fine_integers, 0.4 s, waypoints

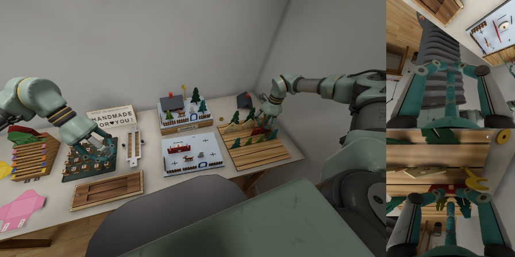R 428 -550 78, -9 1 -100, -58 -81 5, 25, tips 0 -21 147, 18 10 146, -18 11 146. L 398 157 244, -43 -36 -83, 86 -44 -25, 14, tips 0 15 147, 13 -7 146, -13 -7 147. Base. Head -20 52. Camera 97 -27 671, 58 -21 -79, -34 -94 0
42839,-55026,7790,29696,-9545,-1374,2515,0,-2062,14654,1769,1018,14626,-1784,1050,14625,39840,15712,24394,24544,16227,-8935,1436,0,1540,14652,1323,-743,14650,-1304,-733,14659,0,0,0,-3490,9070

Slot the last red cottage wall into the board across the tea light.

42618,-55054,5531,29701,-9550,-1323,1551,0,-1562,14654,1369,818,14626,-1338,821,14630,39835,15768,24390,24542,16225,-8936,1436,0,1600,14619,1352,-751,14674,-1325,-747,14683,15,20,-9,-3484,9072
